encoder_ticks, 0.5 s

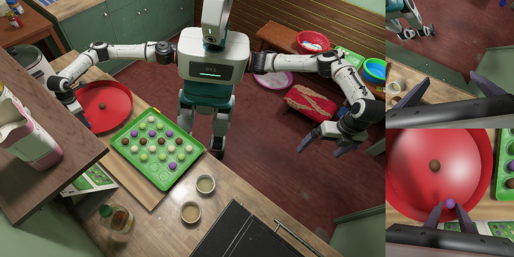R joints 83 85 -70 81 -92 103 -142, 386 -589 90, 0 1 -100, 68 73 0, 43. L joints 140 45 -133 59 120 -104 5, 499 441 271, 0 0 -100, 0 100 0, 128. Torso joints 366. Base. Camera 918 -14 989, -53 -4 -85, -12 99 4
2996,3014,1250,2968,997,3222,437,43,3637,2558,539,2719,3414,865,2105,128,366,0,0,2048

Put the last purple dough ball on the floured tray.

2955,3029,1229,2990,1002,3159,445,32,3637,2558,538,2720,3414,866,2105,128,366,0,0,2048
